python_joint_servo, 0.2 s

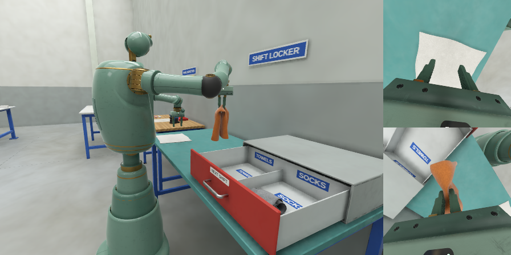R joints 85 49 -65 102 142 -139 47, 462 -264 1159, 0 1 -100, -85 53 0, 12. L joints 65 61 -77 105 104 -97 -19, 427 326 959, 0 -1 -100, -100 4 0, 56. Torso joints 416. Base. Camera -121 -1111 1265, 42 88 -21, 90 -43 1
right.servo_j([1.488, 0.856, -1.139, 1.779, 2.471, -2.431, 0.815])
right.gripper.move(0.012)
left.servo_j([1.141, 1.068, -1.349, 1.831, 1.808, -1.700, -0.336])
left.gripper.move(0.056)
torso.move(0.416)
base.move(0.000, 0.000, 0.000)

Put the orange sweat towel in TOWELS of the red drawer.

right.servo_j([1.482, 0.929, -1.118, 1.702, 2.452, -2.447, 0.530])
right.gripper.move(0.007)
left.servo_j([1.141, 1.067, -1.350, 1.830, 1.807, -1.700, -0.336])
